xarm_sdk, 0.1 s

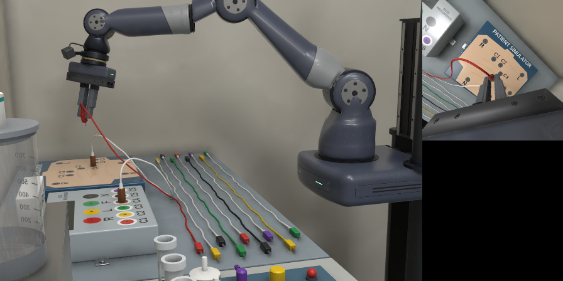R 717 -126 1053, 22 10 -97, 84 -53 14, 11. Base. Camera 718 1205 1237, -23 -95 -20, -97 24 -2
arm.set_servo_cartesian([716.7, -126.2, 1052.7, 171.9, -11.4, 59.3])
arm.set_gripper_position(83)
base.move(0.0, 0.0, 0.0)

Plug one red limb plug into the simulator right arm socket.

arm.set_servo_cartesian([758.0, -77.8, 1048.9, 175.0, -25.2, 52.7])
arm.set_gripper_position(0)
